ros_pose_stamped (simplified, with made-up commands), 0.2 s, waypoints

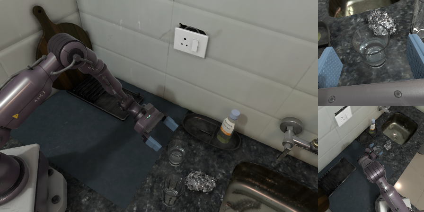R 470 67 124, 60 -74 -31, -78 -63 0, 94. Camera 299 -318 749, 22 63 -75, 96 -27 6
pose: {position: {x: 0.4697, y: 0.0672, z: 0.1236}, orientation: {x: 0.731, y: -0.347, z: 0.531, w: 0.253}}
gripper: {position: 0.0940}

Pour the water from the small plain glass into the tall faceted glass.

pose: {position: {x: 0.4803, y: 0.0548, z: 0.0897}, orientation: {x: 0.731, y: -0.347, z: 0.531, w: 0.252}}
